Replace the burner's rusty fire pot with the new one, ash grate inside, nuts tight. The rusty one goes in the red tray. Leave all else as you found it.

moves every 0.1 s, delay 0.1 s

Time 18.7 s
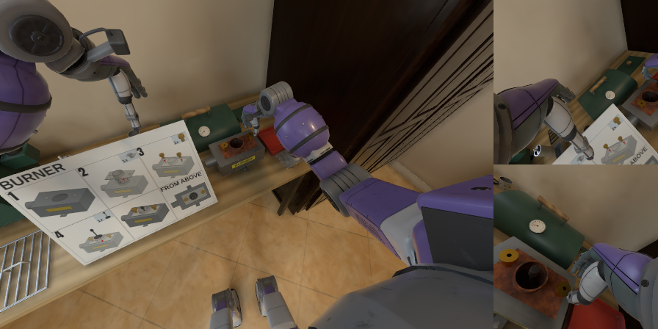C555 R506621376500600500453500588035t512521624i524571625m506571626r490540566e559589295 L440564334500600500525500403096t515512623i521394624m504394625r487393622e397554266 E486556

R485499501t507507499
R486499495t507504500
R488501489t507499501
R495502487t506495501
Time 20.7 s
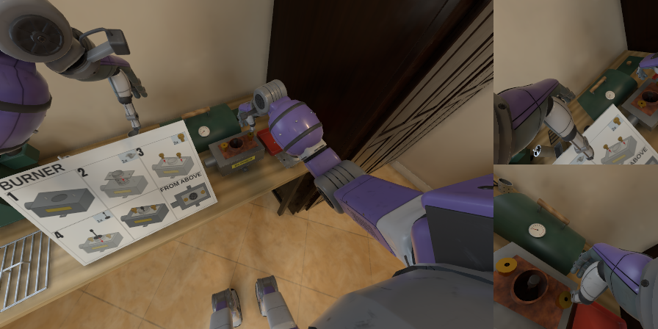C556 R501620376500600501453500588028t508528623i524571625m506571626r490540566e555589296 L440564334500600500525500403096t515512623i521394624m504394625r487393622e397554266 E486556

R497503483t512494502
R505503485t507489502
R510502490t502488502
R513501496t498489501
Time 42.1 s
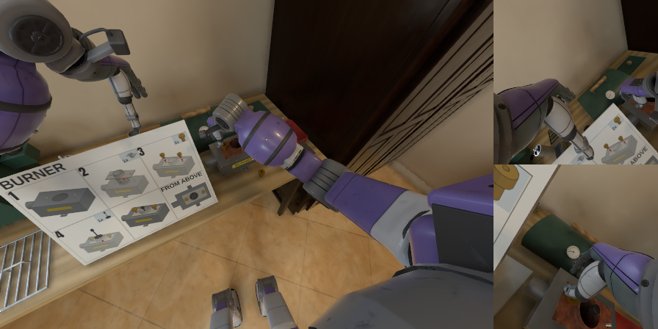C555 R476620359500600500452500587029t523528623i524572626m507571626r490540566e550588297 L440564334500600500525500403096t515512623i521394624m504394625r487393622e397554266 E486556

R512500501t492493501
R510501505t492497500
R508501507t493501500
R505500509t495504499
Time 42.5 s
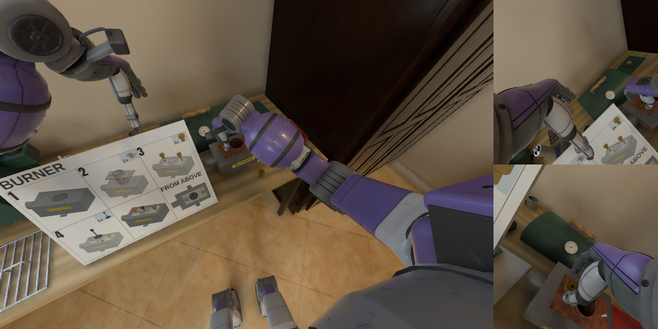C555 R480620358500600500452500588041t517515625i524572626m507571626r490540566e553589296 L440564334500600500525500403096t515512623i521394624m504394625r487393622e397554267 E486556

R502500511t497506499
R497500511t500506499
R492499510
R488500506t503504500
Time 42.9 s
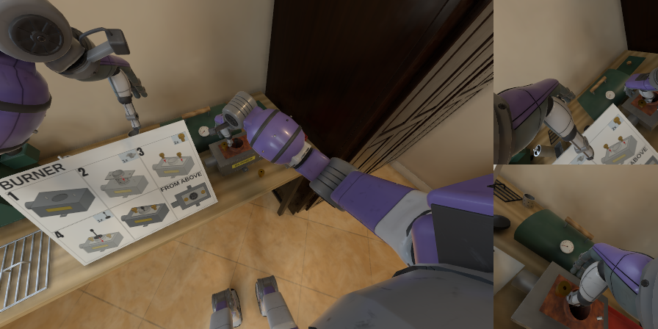C555 R481620363500600500452500588037t512519624i524572626m507571626r490540566e552587298 L440564334500600500525500403096t515512623i521394624m504394625r487393622e397554266 E486556

R486500501t504505500
R486500494t506505500
R488501489t506502500
R494501485t506497501
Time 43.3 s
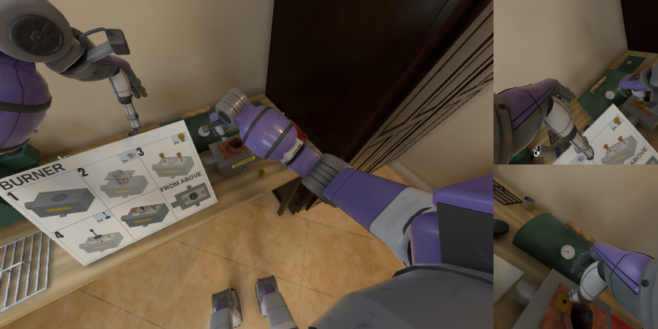C555 R477620364500600500452500588030t512527624i524572626m507571626r490540566e548586299 L440564334500600500525500403096t515512623i521394624m504394625r487393622e397554266 E486556

R501501483t504494501
R508501487t501493501
R511501491
R513500497t498496501
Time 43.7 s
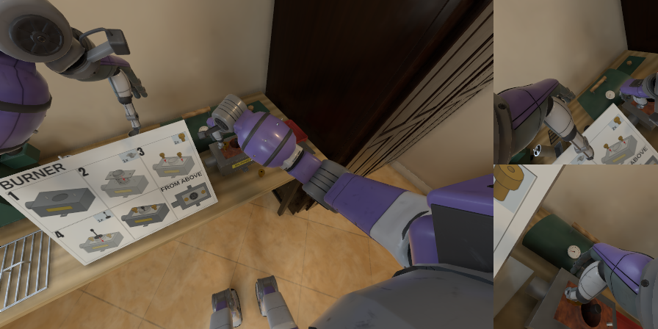C555 R476620358500600500452500588032t519524624i524572626m507571626r490540566e549589296 L440564334500600500525500403096t515512623i521394624m504394625r487393622e397554267 E486556

R512501501t497498500
R511500506t497499500
R509500509t497501500
R505500511t498501500
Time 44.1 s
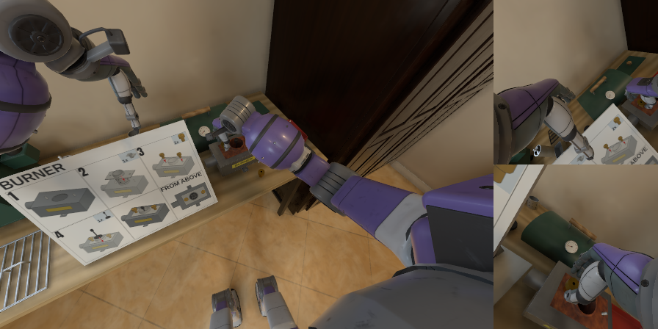C555 R481620358500600500452500588037t517520625i524572626m507571626r490540566e554589295 L440564334500600500525500403096t515512623i521394624m504394625r487393622e397554266 E486556

R501500512t499502500
R495500512
R491500510
R487500506
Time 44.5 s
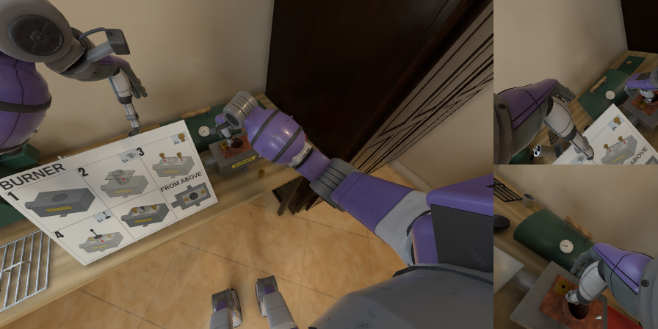C555 R482620363500600500452500588036t514521625i524572626m507571626r490540566e553588297 L440564334500600500525500403096t515512623i521394624m504394625r487393622e397554266 E486556

R485500500t501502500
R486500494
R489500488t505500500
R495501484t505496500
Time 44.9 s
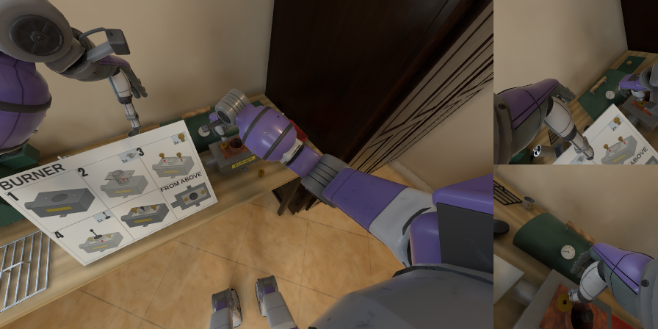C555 R476620364500600500452500588030t512526624i524572626m507571626r490540566e548587299 L440564334500600500525500403096t515512623i521394624m504394625r487393622e397554266 E486556

R501502483t505493501
R508502487t501492501
R511501492t499494501
R512500497t498496500
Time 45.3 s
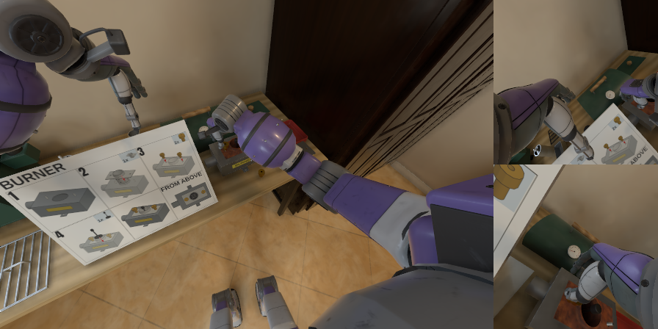C555 R476620358500600500452500588033t519523624i524572626m507571626r490540566e549589296 L440564334500600500525500403096t515512623i521394624m504394625r487393622e397554267 E486556

R512500499t497498500
R510500496t497500500
R508501492t498502500
R504501493t499503500
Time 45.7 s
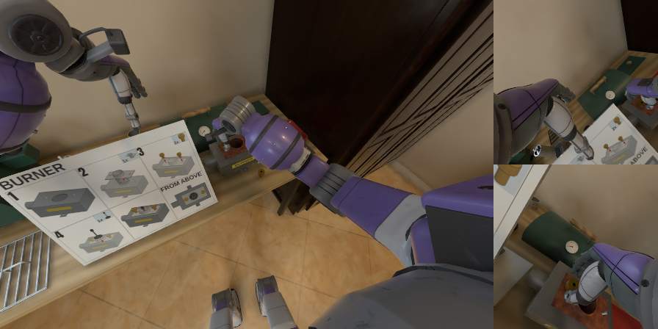C555 R481620357500600500452500588037t516519625i524572626m507571626r490540566e554590295 L440564334500600500525500403096t515512623i521394624m504394625r487393622e397554266 E486556

hold
hold
hold
Rt500506500i500493500m500494500
Rt500511500i500487500m500488500
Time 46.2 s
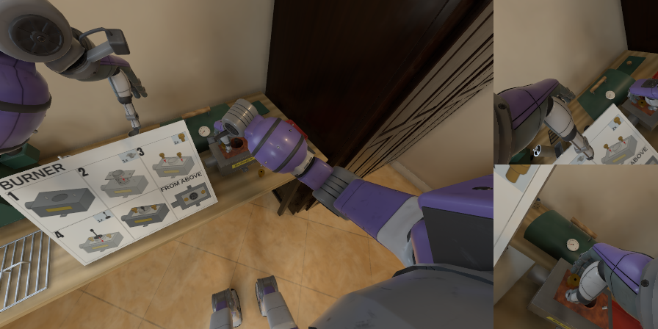C555 R482621355500600500452500588034t515522625i524572626m507571626r490540566e555591294 L440564334500600500525500403096t515512623i521394624m504394625r487393622e397554266 E486556

R500500500500501500500t500512500i499486500m500487500
Ri499495499m500494499
Rt500505498i499496498m499498498
Rt501513496i498493497m499495497r500500498
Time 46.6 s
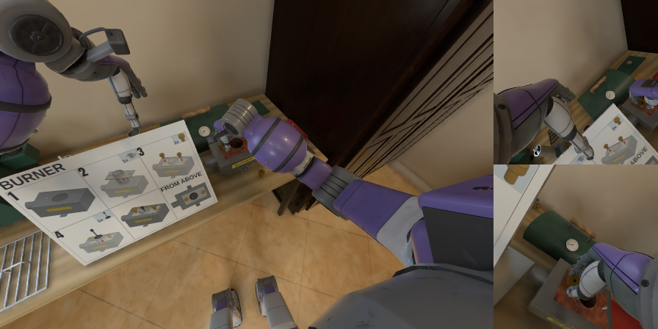C555 R482620355500600500453500588019t515528626i524563627m507563627r490540566e555591294 L440564334500600500525500403096t515512623i521394624m504394625r487393622e397554266 E486556

Rt502520492i498489496m499491495r500500497
Rt502520493i498488496m500490496
R500498500r500500497
R500496500i498488496r500500497
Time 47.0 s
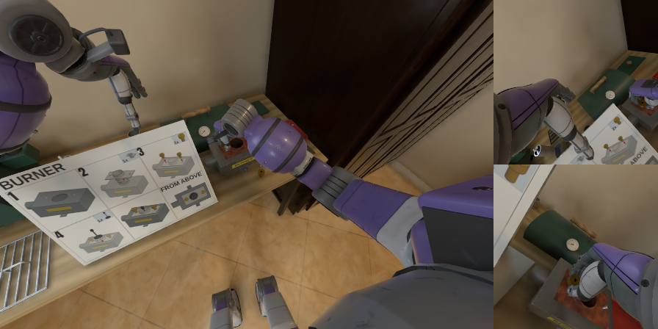C555 R482621355500600500453500588017t515530624i524563626m506563625r490540563e555591293 L440564334500600500525500403096t515512623i521394624m504394625r487393622e397554266 E486556

hold
Rr500500497
hold
hold
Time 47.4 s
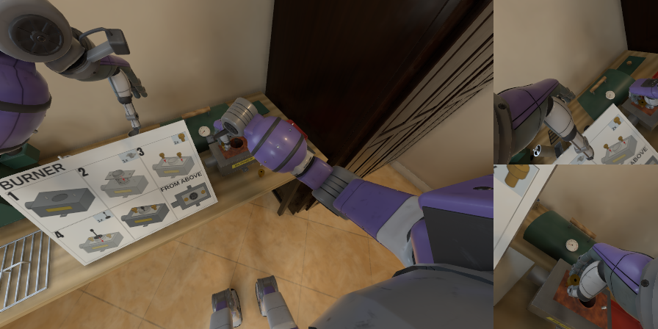C555 R482620355500600500453500588017t515530624i524563626m506563625r490540560e555591294 L440564334500600500525500403096t515512623i521394624m504394625r487393622e397554266 E486556

Rr500501498
hold
hold
R501490498r500501499e503496504
R504481494
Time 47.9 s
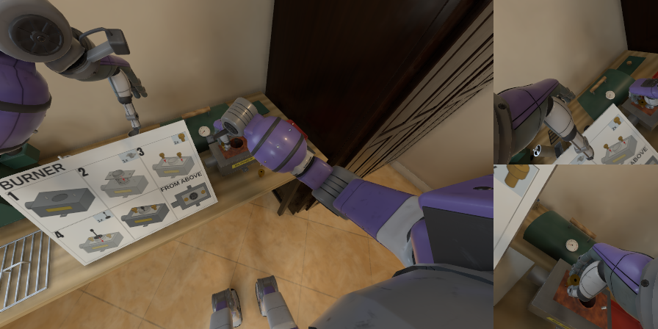C555 R482620355500600500453500588017t515530624i524563626m506563625r490541557e555591294 L440564334500600500525500403096t515512623i521394624m504394625r487393622e397554266 E486556

R512485480
R519496464
R523502455
R524505455500501500500
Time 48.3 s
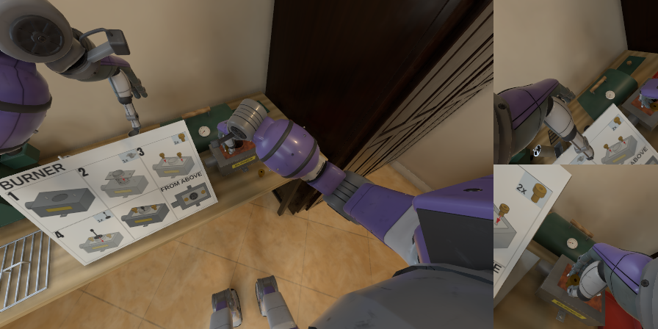C555 R487615345500600500453500588017t515530624i524563626m506563625r490542556e561592291 L440564334500600500525500403096t515512623i521394624m504394625r487393622e397554266 E486556

R522514457
R519523464
R512533476
R506539488
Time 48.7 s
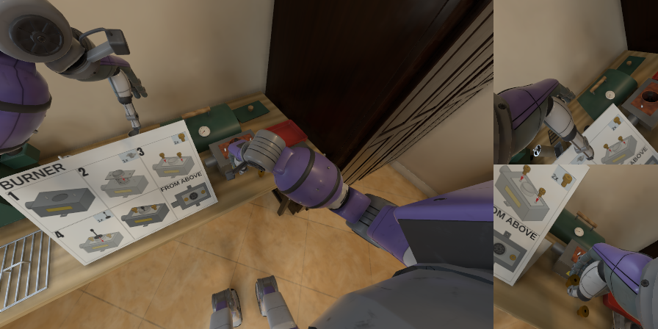C555 R496622328500600501453499588017t515530624i524563626m506563625r490542556e573596279 L440564334500600500525500403096t515512623i521394624m504394625r487393622e397554266 E486556

R502539496e507503487
R501536499
R500524501
R500515499
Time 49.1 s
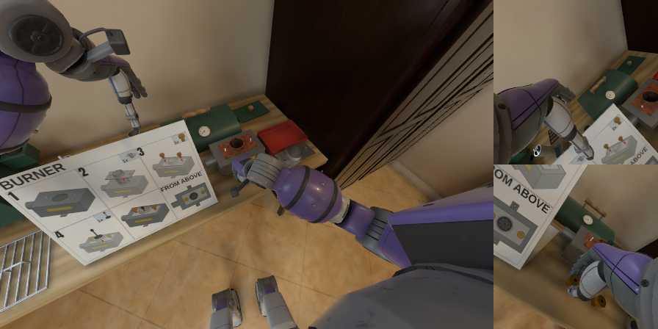C555 R497637327500600500453500588017t515530624i524563626m506563625r490542556e576598272 L440564334500600500525500403096t515512623i521394624m504394625r487393622e397554266 E486556

R500506500
R500502500
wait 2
Rt500510497i499494498m500495498
Rt500501500i500499500m500499500
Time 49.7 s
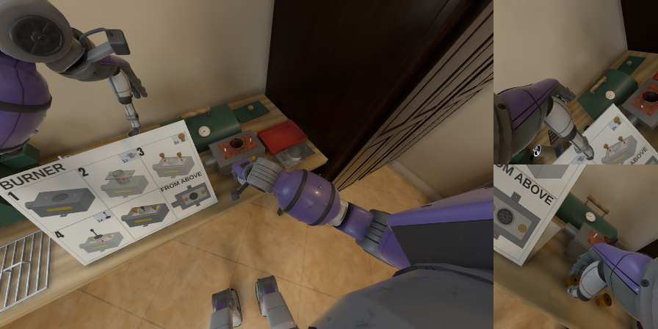C555 R497640327500600500453500588017t515530624i524563626m506563625r490542556e576599271 L440564334500600500525500403096t515512623i521394624m504394625r487393622e397554266 E486556

Rt500499500i500501500m500501500
Rt500499500i500502500m500502500
Rt500499500i500502500m500502500
R500498500500501500500t500498500i500503500m500503500
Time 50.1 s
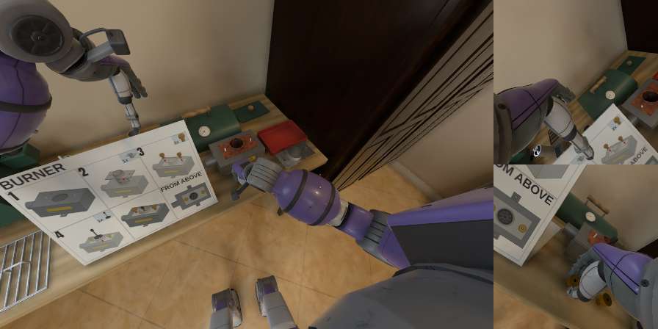C555 R497640326500600500453500588021t515528625i525564626m507564626r490542556e576599271 L440564334500600500525500403096t515512623i521394624m504394625r487393622e397554266 E486556

R500486500t500492500i500509500m500508500r500499504
R500472500t500487500i499513500m500513500r500499505
R500461501t500484500i499516500m500516500r500498506
R500456501t500483500i499517500m500517500r500499505
